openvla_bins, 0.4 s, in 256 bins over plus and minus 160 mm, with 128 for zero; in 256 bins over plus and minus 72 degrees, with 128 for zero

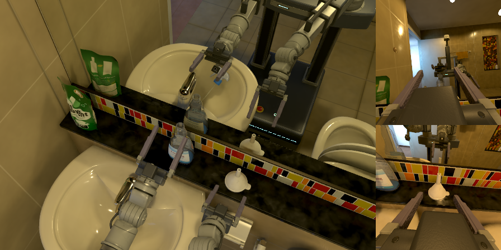R 129 216 1147, 38 -44 81, 91 35 -23, 80. L -52 31 1059, 40 -89 23, 91 35 -23, 80. Camera 2114, 0 -53 -85

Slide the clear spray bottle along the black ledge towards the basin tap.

128 143 152 130 129 128 255 128 143 153 128 128 128 255
